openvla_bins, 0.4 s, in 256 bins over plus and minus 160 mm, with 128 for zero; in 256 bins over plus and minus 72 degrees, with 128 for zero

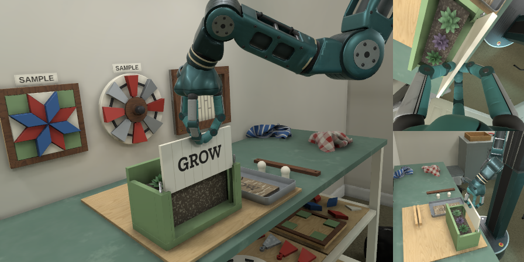R 9 14 618, 4 97 24, 68 15 -72, 5, tips 0 -15 152, 8 4 150, -8 4 150. Base. Camera 361, -7 -98 -21

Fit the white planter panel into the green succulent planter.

131 157 135 128 128 128 0 128 128 128 128 128 128 128 128 128 128 128 128
